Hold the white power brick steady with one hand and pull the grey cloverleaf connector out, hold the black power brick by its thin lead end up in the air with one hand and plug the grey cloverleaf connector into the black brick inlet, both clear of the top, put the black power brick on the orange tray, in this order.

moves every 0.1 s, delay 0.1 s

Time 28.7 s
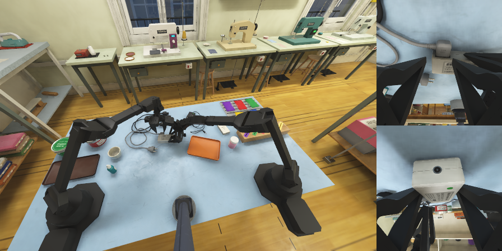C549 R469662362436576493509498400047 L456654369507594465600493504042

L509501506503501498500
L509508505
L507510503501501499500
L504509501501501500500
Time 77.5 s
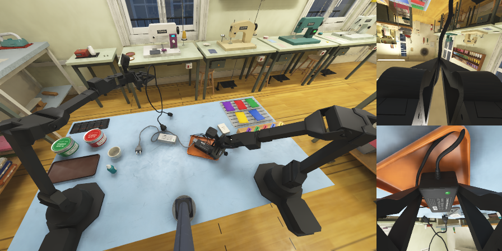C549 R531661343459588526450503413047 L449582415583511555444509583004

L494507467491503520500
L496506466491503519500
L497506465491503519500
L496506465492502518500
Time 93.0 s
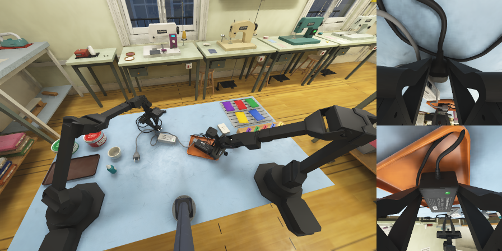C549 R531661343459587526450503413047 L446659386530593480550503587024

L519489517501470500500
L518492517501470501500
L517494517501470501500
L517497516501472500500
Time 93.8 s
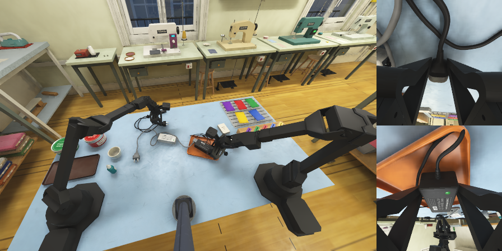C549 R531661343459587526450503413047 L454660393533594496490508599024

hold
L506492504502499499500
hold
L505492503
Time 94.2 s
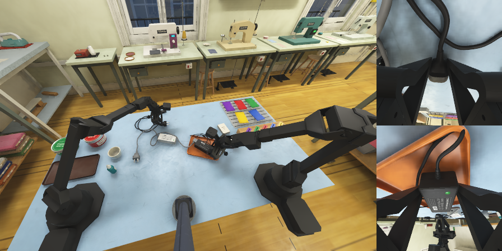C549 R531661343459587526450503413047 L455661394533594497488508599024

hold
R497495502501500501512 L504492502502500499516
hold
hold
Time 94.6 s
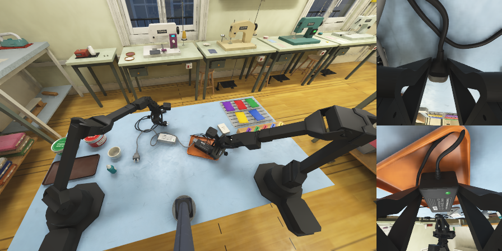C549 R531661343459587527450503413052 L455661394533594497488508599029

hold
R496495502501500502507 L503491503502500499526
R495483502502500503500 L502479505503500498500
R493466503503499505500 L500459508505499498500
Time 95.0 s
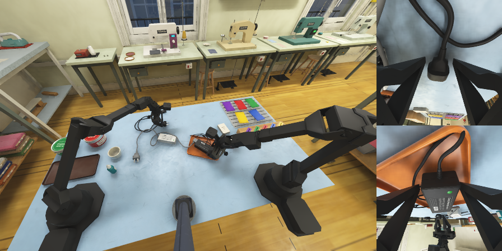C549 R531661343460588527450503413066 L455661394533594497488508599049

R494446502504499506500 L497441508506499497500
R497433499 L494427505
R502429496 L490421500506499497500
R505429494 L486426494504499498500
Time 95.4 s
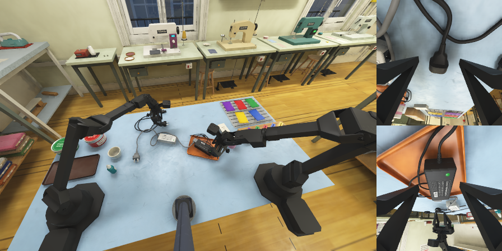C549 R531651343458586528451504413066 L455654394533594497487508599066

R505436495 L484431490
R504446496 L481433488
R502460497 L480439488
R499473499 L482447489
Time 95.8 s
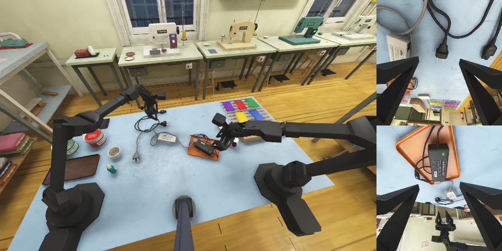C549 R534634341457586528450504413066 L450638391533594497487507599066

L487459492503500499500
hold
hold
hold
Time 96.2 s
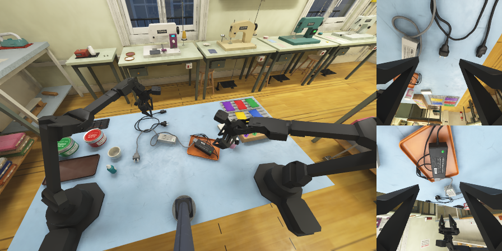C549 R535630341458586528450504413066 L446629389533594497487508599066

L499479499
hold
hold
hold
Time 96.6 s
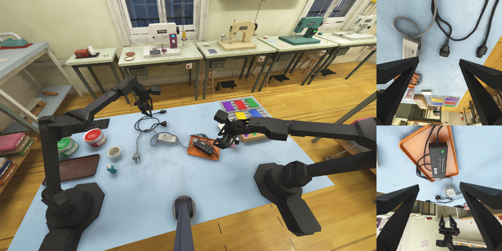C549 R535630341458586528450504413066 L446629388533594497487508599066

hold
hold
hold
hold
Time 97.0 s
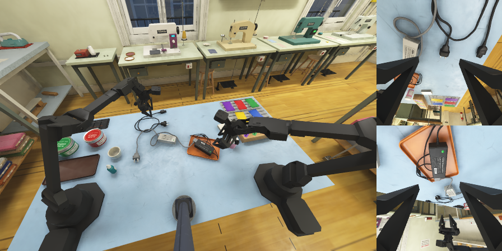C549 R535630341458586528450504413066 L446629388533594497487508599066

done
